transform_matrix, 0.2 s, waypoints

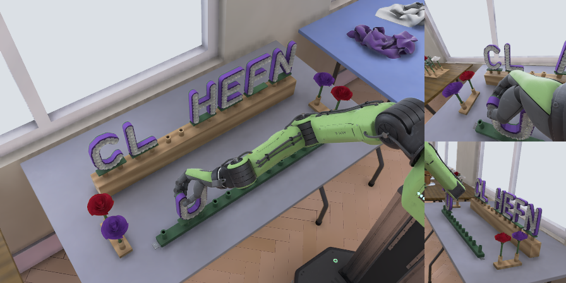R 522 -471 963, 64 3 -76, 6 -100 1, 23, tips 15 26 124, 22 64 125, 4 64 125, -12 61 122. Base. Camera 803 108 2055, -34 -51 -79, -83 55 1
matrix: 0.762 0.063 0.645 0.522 0.056 -0.998 0.031 -0.471 0.645 0.012 -0.764 0.963; gripper: 0.023; thumb: 0.015 0.026 0.124; index: 0.022 0.064 0.125; middle: 0.004 0.064 0.125; ring: -0.012 0.061 0.122
base: 0.000 0.000 0.000

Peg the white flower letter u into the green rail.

matrix: 0.769 0.060 0.637 0.517 0.049 -0.998 0.034 -0.473 0.637 0.005 -0.770 0.950; gripper: 0.009; thumb: 0.016 0.063 0.109; index: 0.020 0.043 0.117; middle: 0.004 0.052 0.119; ring: -0.012 0.056 0.120
